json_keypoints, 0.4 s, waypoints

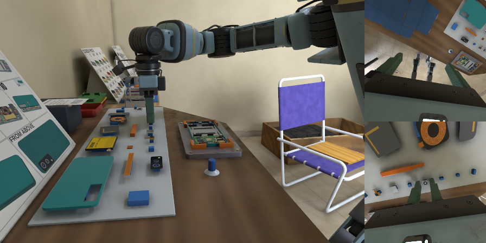R 510 -428 23, -1 0 -100, -25 -97 0, 23. L 500 73 284, 0 0 -100, 0 -100 0, 110. Base. Camera 669 261 226, -33 -90 -30, -94 35 -1
{"right": {"points": [510.2, -428.1, 143.1, 515.0, -407.4, 23.1, 504.1, -448.8, 23.2]}, "left": {"points": [499.9, 72.7, 404.1, 499.9, 7.6, 284.2, 499.9, 137.6, 284.1]}, "base": [0.0, 0.0, 0.000]}

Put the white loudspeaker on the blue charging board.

{"right": {"points": [509.2, -427.4, 142.6, 514.6, -408.7, 22.5, 504.5, -447.2, 22.6]}, "base": [-0.1, -0.1, 0.000]}
